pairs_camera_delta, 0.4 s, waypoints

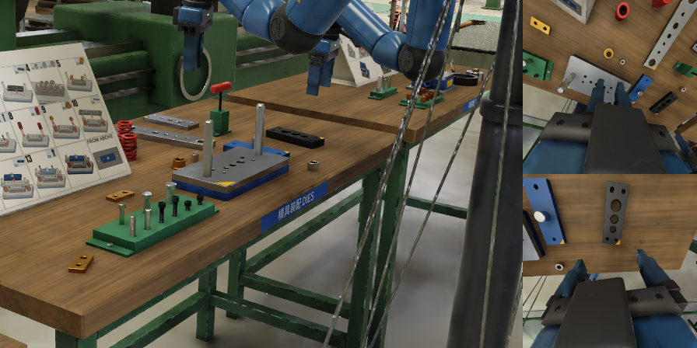R 143 -220 1935, -12 92 36, 36 -30 88, 94. L -148 -238 1665, -12 93 36, 21 -33 92, 22. Base. Camera 529, 7 -95 -30

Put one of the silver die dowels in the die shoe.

R: position x=+0 y=+0 z=+1 | L: position x=-15 y=+72 z=-112 rotation rx=+1.3 ry=-11.3 rz=-3.3 | base forward=+0 left=+0 turn_left=+0.0
